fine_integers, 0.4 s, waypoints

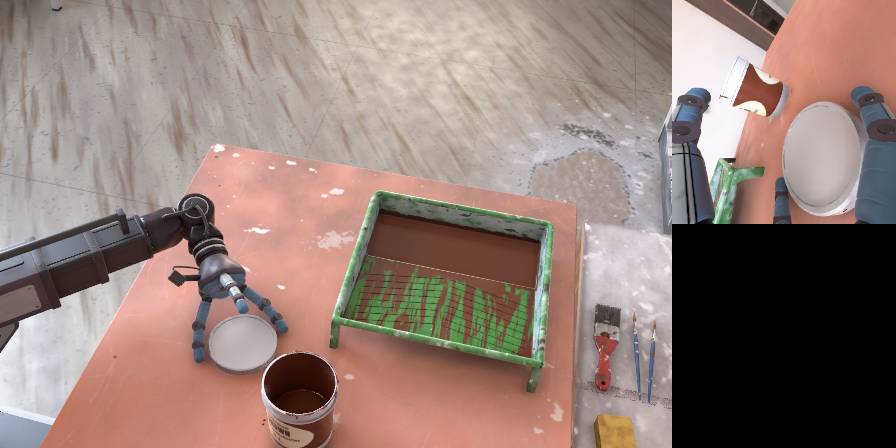R 608 222 778, 62 -74 -25, -16 19 -97, 142, tips 0 -91 142, 77 40 143, -76 40 144. Camera 953 -510 1831, -17 69 -70, 97 26 2
60779,22240,77781,-7558,20638,-16010,14210,0,-9141,14161,7721,4000,14337,-7603,3964,14380

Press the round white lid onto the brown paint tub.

60749,22382,78309,-7490,20444,-16191,14210,0,-8987,14186,8346,5233,13668,-8353,5323,13663
